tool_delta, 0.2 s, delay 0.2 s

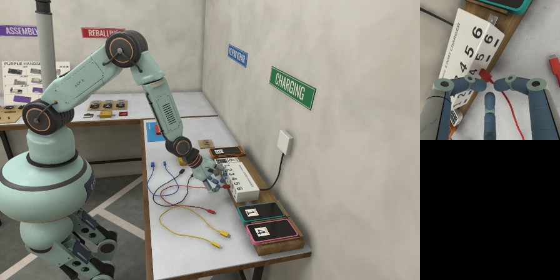R 74 642 853, 64 75 16, -74 66 -15, 15, tips 0 -15 133, 14 8 133, -14 8 133. Base. Camera 708, 2 46 89, 100 -5 0

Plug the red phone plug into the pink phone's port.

R507504472491499516499t500501500i500500501m500500500 B500500500
